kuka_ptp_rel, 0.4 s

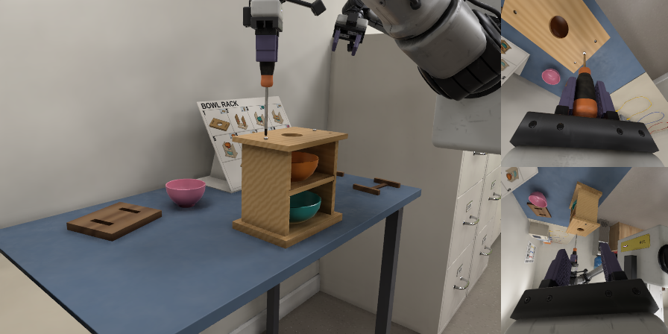R joints 98 65 -71 101 -45 90 110, 451 -285 436, -11 67 -74, -90 -38 -21, 50. L joints 140 46 -120 120 123 -82 89, 404 209 393, 0 0 -100, -45 89 0, 29. Torso joints 331. Base. Camera -71 915 368, 57 -79 -24, -81 -59 1

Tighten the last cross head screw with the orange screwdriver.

R: PTP_REL {A1 0.13, A2 -0.07, A3 0.04, A4 -0.07, A5 0.07, A6 0.10, A7 0.11}
L: PTP_REL {A1 2.02, A2 -0.71, A3 -3.29, A4 0.38, A5 0.78, A6 2.26, A7 35.03}
L: GRIP(0.0)
SET_torso({t1 -1.4})
